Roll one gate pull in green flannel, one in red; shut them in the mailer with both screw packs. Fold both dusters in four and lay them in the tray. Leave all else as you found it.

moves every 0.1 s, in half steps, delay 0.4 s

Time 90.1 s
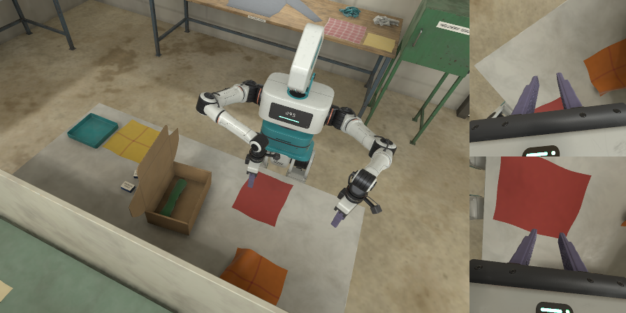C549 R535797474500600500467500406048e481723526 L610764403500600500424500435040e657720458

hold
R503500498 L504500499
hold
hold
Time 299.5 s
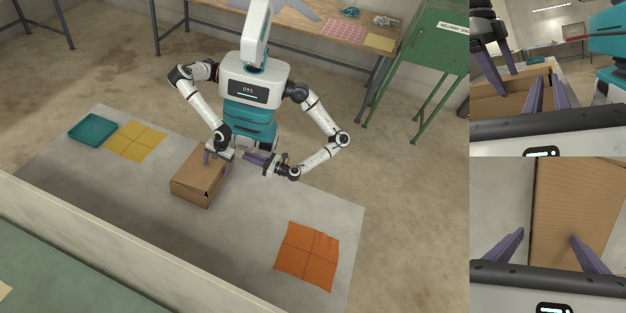C549 R496803493492600504410491543110e452699533 L530795513410505544544503590018e649773526

R500510500500500497500
R500512500
R500512500
hold
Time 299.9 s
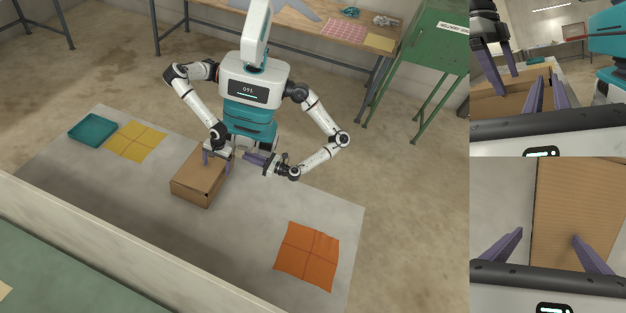C549 R496804493499600500410499543110e448699535 L530795513410505544544503590018e649773526

R498506501
R498506501
hold
hold
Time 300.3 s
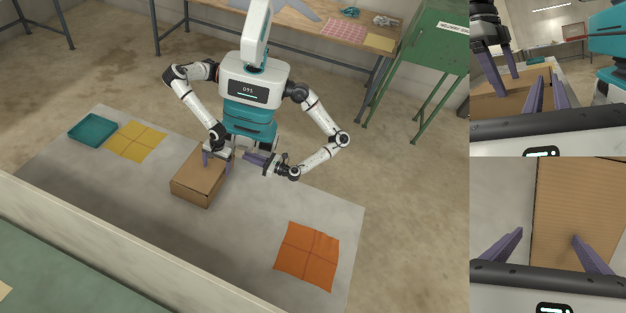C549 R497805493500600500410500543110e447700535 L530795513410505544544503590018e649773526

hold
hold
hold
hold
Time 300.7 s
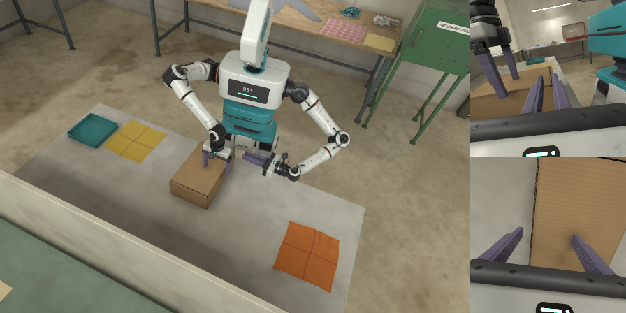C549 R497806493500600500410500543110e447700535 L530795513410505544544503590018e649773526

hold
hold
hold
hold
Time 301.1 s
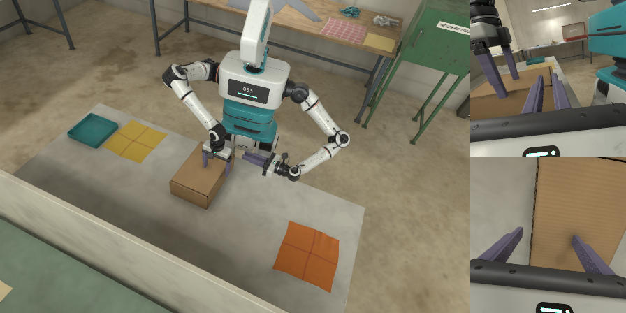C549 R497806493500600500410500543110e447700535 L530795513410505544544503590018e649773526

hold
hold
hold
hold
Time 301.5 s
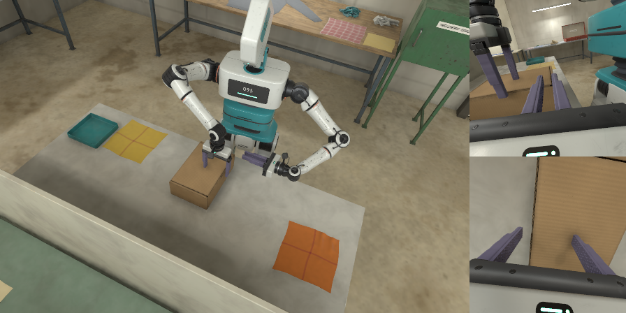C549 R497806493500600500410500543110e447700535 L530795513410505544544503590018e649773526

hold
hold
hold
hold
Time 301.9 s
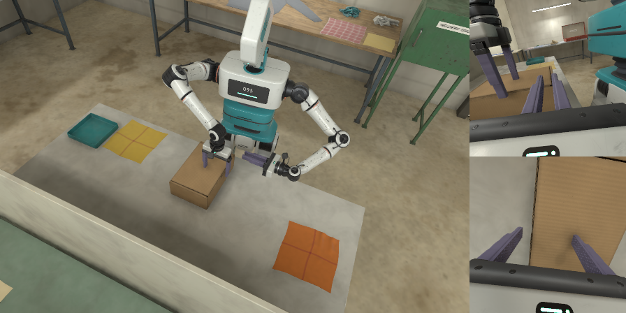C549 R497806493500600500410500543110e447700535 L530795513410505544544503590018e649773526

hold
hold
hold
hold
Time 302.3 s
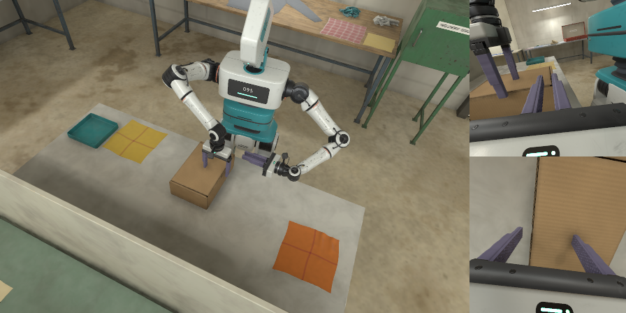C549 R497806493500600500410500543110e447700535 L530795513410505544544503590018e649773526

hold
hold
hold
hold
hold
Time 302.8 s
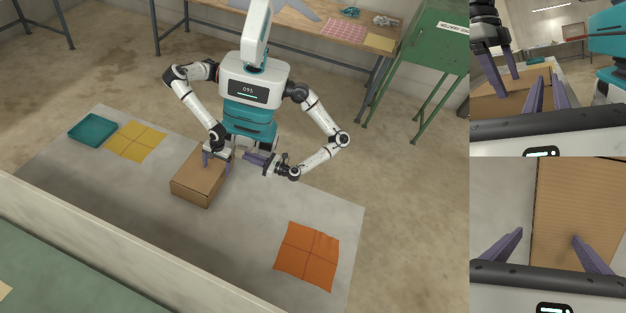C549 R497806493500600500410500543110e447700535 L530795513410505544544503590018e649773526

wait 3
R498504501
R498506501
R498508501
R498508501
hold
hold
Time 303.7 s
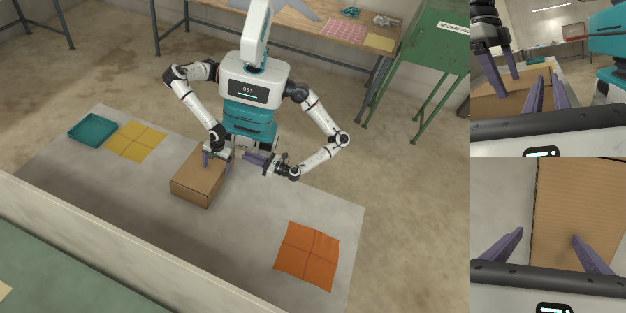C549 R497806493500600500410500543110e447700535 L530795513410505544544503590018e649773526

R498500501
R498492501
R500482500
R502476499e502482509
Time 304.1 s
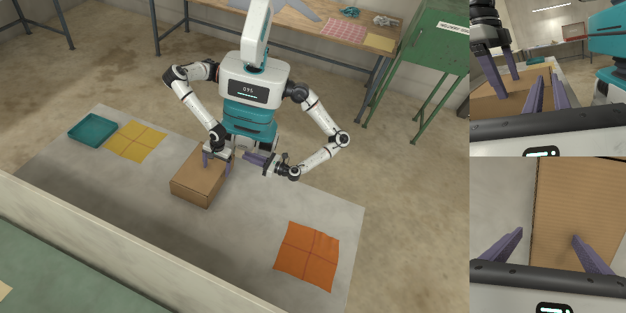C549 R497807493500600500410500543110e448701535 L530795513410505544544503590018e649773526

R502478499
R500482500
R499488498
hold
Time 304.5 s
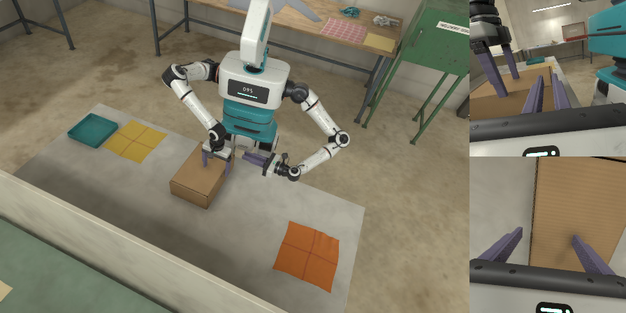C549 R496804493500600500410500543110e447699536 L530795513410505544544503590018e649773526

hold
hold
R502498513 L502496493498498494520
R503496528 L506492485496496488500
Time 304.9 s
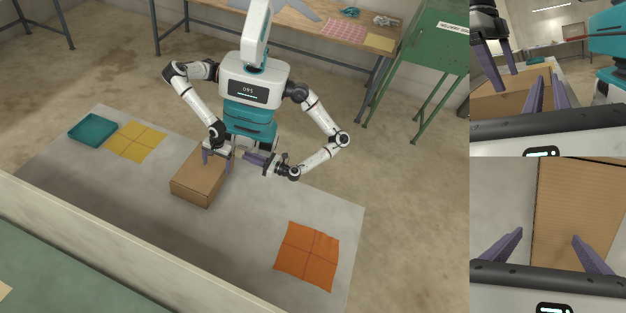C549 R496801493501600500410500543110e447697537 L530795513410505544544503590018e649773526

R503492543 L510486477493496480500
R502492556 L513482470491494474500
R504494565 L513480465490494470500
R505496569 L511484462490494470500
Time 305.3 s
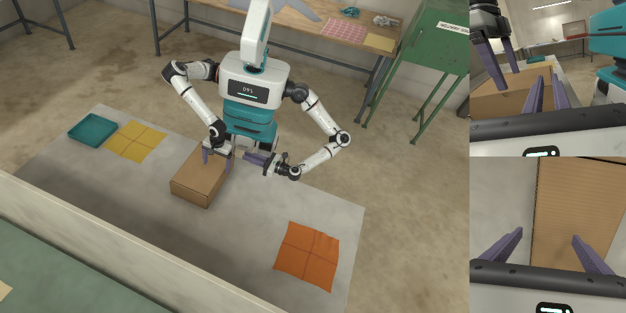C549 R497800496500600500410500543110e447696538 L531794511410509542543503590018e651770525

R506498571 L509488458489494468500
R506500574 L506494455489494468500
R506502578 L507498452487494467500
R508506584 L505500451487496467500
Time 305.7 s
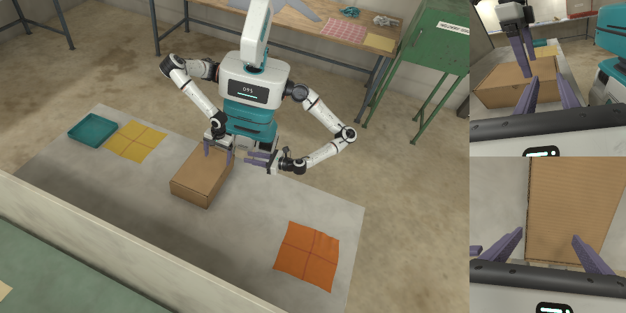C549 R498799509501600500410501543110e444691543 L533790504413531537539500592038e654760521

R507510585 L503500448487496467500e469478456
R506516578 L501500444489496466500e460478450
R505520554 L500500440489496466500
R503526530 L500500440487498467500
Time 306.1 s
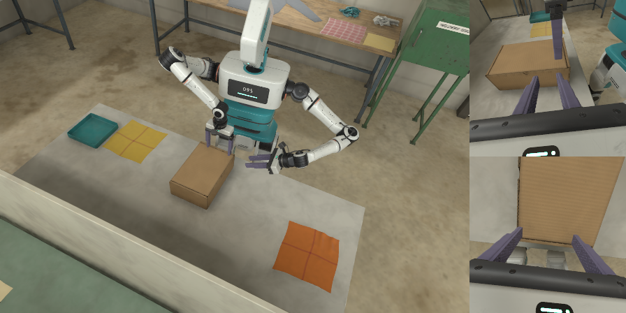C549 R499799526500600500410501543110e444685547 L535790493422555530536500593038e650755514

R501540514e526510475 L499500438487498467500
R501554504500498500500 L499502438487496467500
R500564500500498500500e526540455 L497502440487496467500
R499568498e501564452 L498502441487498467500
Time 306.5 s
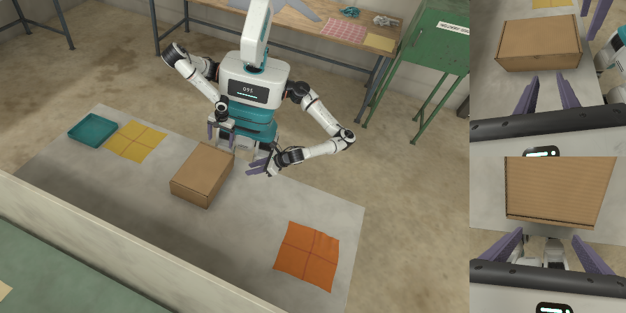C549 R500803538500600500410500543110e446683548 L535790482436573524533499594038e643752506

R499558496e483572460 L495502444487498467500
R499542496e476562475 L495502444487496467500
R497522492e477540490 L496504448487496467500
R496506488e476522501 L497504450487498467500
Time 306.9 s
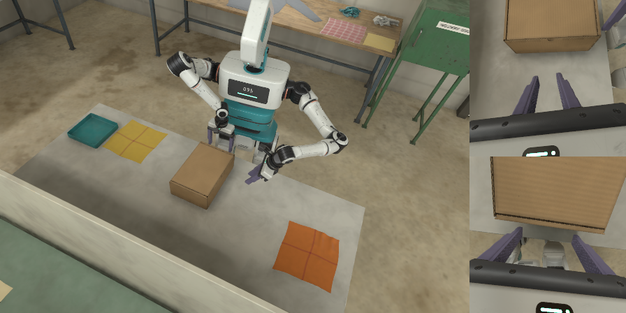C549 R500815539500600500409500542110e452688540 L535790469456588516531499595038e630747495

R490500480e470520507 L496504455489500468500
R486500475e462526509 L495506461489500473500
R484500472500498500500e458528511 L497504470492500479500
R480500467500496500500e456528515 L499504478494500485500
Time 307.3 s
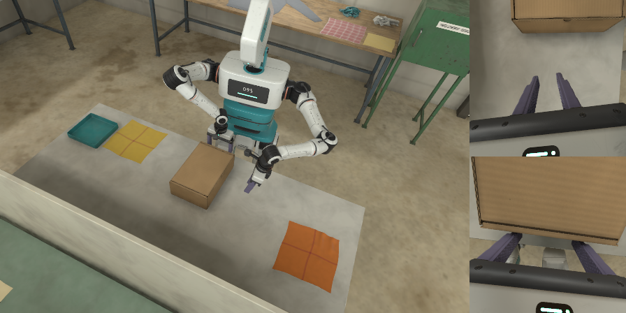C549 R500823538500600500409500542110e448701534 L534790457479597507529499596038e615740488

R477500470500496500500e456530518 L499502488496500491500
R475500471e459530519
R474500472500496500500e460528520 L500500500
R472502473e469520519
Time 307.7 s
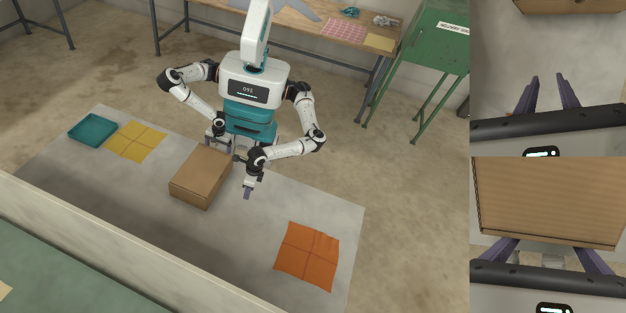C549 R496823531500600500409500541110e438707537 L533792449499600501529500596038e599735485

R473502475500496500500e473518518
R472500473e472522519
R472500473500498500500
R472500473499498498500
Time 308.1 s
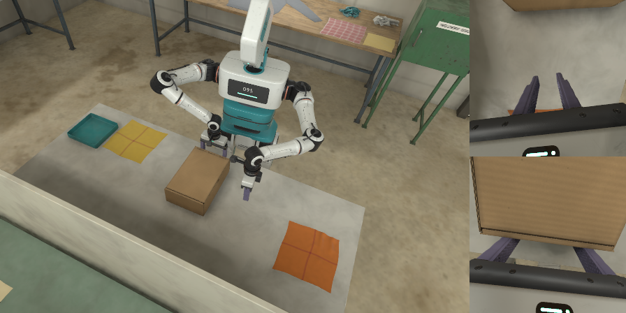C549 R491823526500600501408500538110e432712540 L533792449500600500529500596038e598734485

R474500472499496498500
R475500471
R475500471500498500500
R475500474500498500500
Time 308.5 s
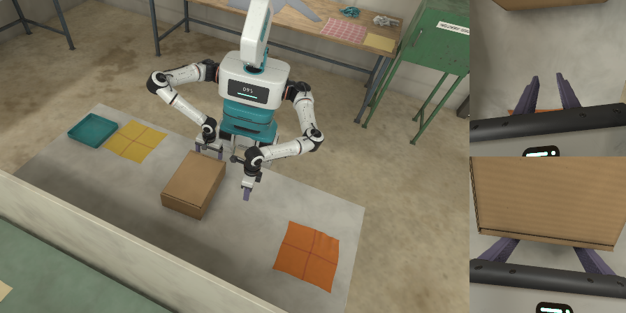C549 R485823520501600500407500536110e425716545 L533792449500600500529500596038e598735485

R474500472498496501500
R475500471
R475500471500498500500
R474500472500498500500
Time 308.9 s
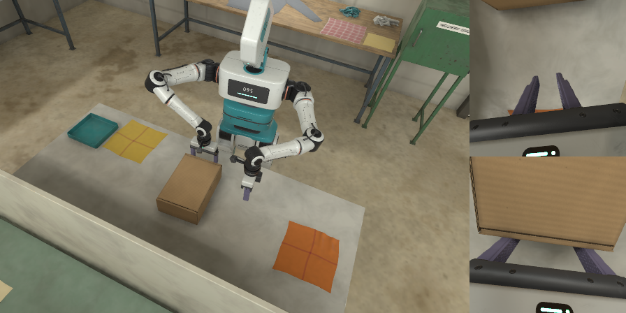C549 R480823515501600500406501533110e424717546 L533792449500600500529500596038e598735485

R474500472500496500500
R477500473
R478502474500498500500
R479502476500498500500
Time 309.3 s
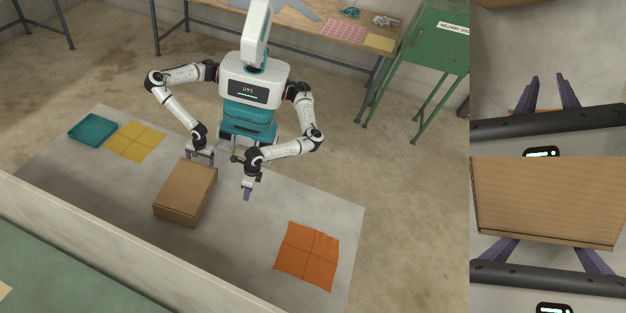C549 R474823509500600500405500531110e422718547 L533792449500600500529500596038e598735485

R483500480500498500500
R488500487
R495500494
R499500498
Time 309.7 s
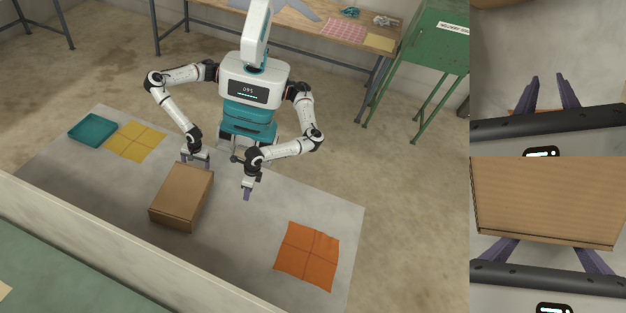C549 R469823503501600500404500528110e422719548 L533792449500600500529500596038e598735485

hold
hold
hold
hold
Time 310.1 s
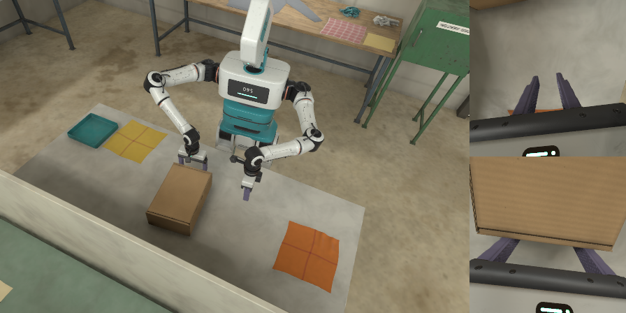C549 R467823501500600500404500528110e421719548 L533792449500600500529500596038e598735485

hold
hold
hold
hold
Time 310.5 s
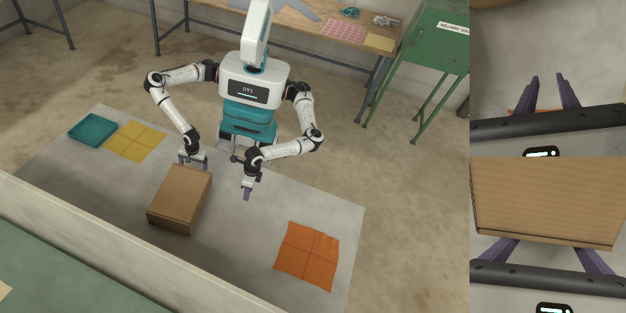C549 R467823501500600500404500528110e421719548 L533792449500600500529500596038e598735485

hold
hold
hold
hold
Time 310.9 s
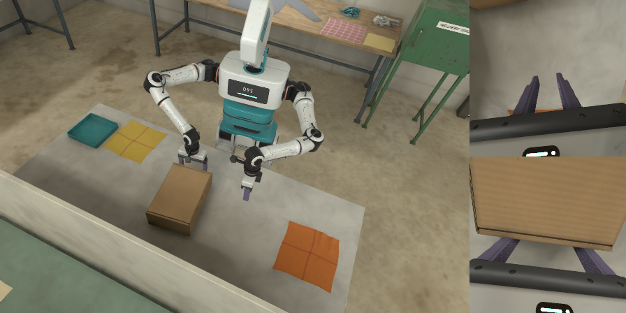C549 R467823501500600500404500528110e421719548 L533792449500600500529500596038e598735485

hold
hold
hold
hold
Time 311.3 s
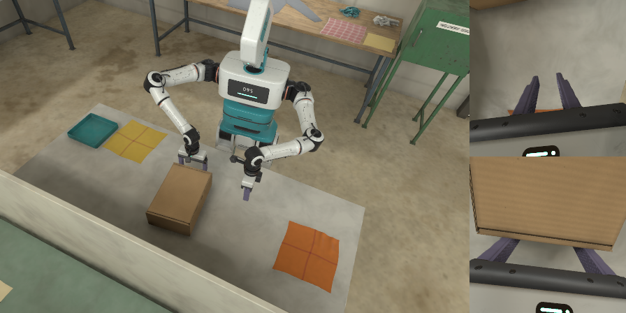C549 R467823501500600500404500528110e421719548 L533792449500600500529500596038e598735485

hold
hold
hold
hold
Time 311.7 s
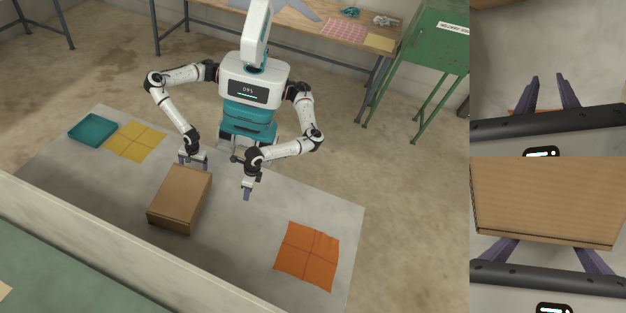C549 R467823501500600500404500528110e421719548 L533792449500600500529500596038e598735485

hold
hold
hold
hold
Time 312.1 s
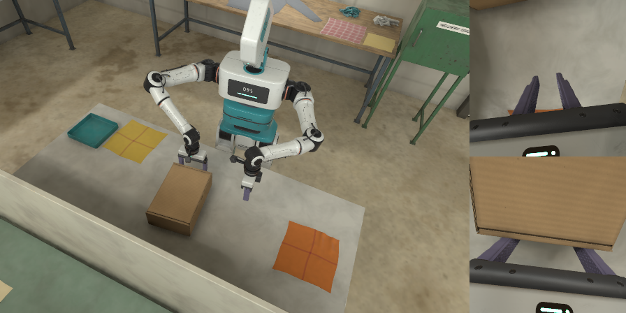C549 R467823501500600500404500528110e421719548 L533792449500600500529500596038e598735485

hold
hold
hold
hold
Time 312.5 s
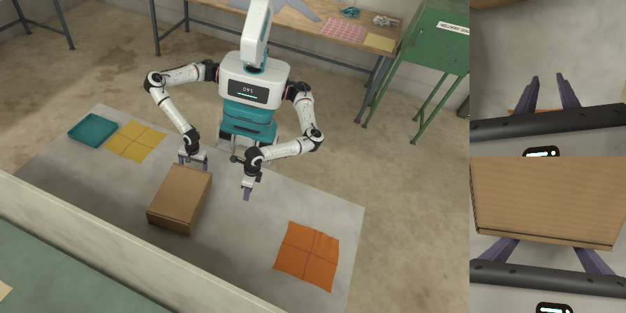C549 R467823501500600500404500528110e421719548 L533792449500600500529500596038e598735485

hold
hold
hold
hold
